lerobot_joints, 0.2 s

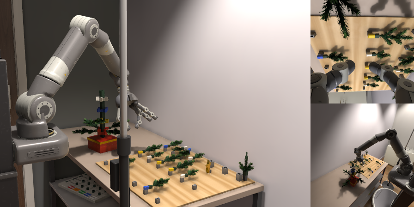R joints -18 34 18 98 -56 74 31, 565 198 941, 9 -37 -93, 100 5 7, 26, tips 0 -26 176, 30 124 157, 0 23 178, -30 125 157. Torso joints 738. Base. Camera -204 -1408 1436, 48 85 -21, 87 -49 1
{"j1.pos": -18.5, "j2.pos": 34.3, "j3.pos": 17.7, "j4.pos": 97.9, "j5.pos": -55.6, "j6.pos": 73.7, "j7.pos": 31.5, "grip.pos": 17, "thumb_x.pos": 0.0, "thumb_y.pos": -25.9, "thumb_z.pos": 176.2, "index_x.pos": 30.3, "index_y.pos": 124.2, "index_z.pos": 156.9, "middle_x.pos": 0.0, "middle_y.pos": 23.4, "middle_z.pos": 178.1, "ring_x.pos": -30.3, "ring_y.pos": 124.8, "ring_z.pos": 156.7, "t1.pos": 738.0, "forward.pos": 0.0, "left.pos": 0.0, "turn_left.pos": 0.0}

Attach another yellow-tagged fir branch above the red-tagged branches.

{"j1.pos": -19.2, "j2.pos": 37.2, "j3.pos": 16.0, "j4.pos": 93.7, "j5.pos": -54.3, "j6.pos": 77.5, "j7.pos": 35.7, "grip.pos": 17, "thumb_x.pos": 0.0, "thumb_y.pos": -25.8, "thumb_z.pos": 176.2, "index_x.pos": 30.3, "index_y.pos": 123.7, "index_z.pos": 157.5, "middle_x.pos": 0.0, "middle_y.pos": 23.7, "middle_z.pos": 178.0, "ring_x.pos": -30.3, "ring_y.pos": 124.8, "ring_z.pos": 156.7, "t1.pos": 737.9, "forward.pos": -0.1, "left.pos": 0.0, "turn_left.pos": 0.0}
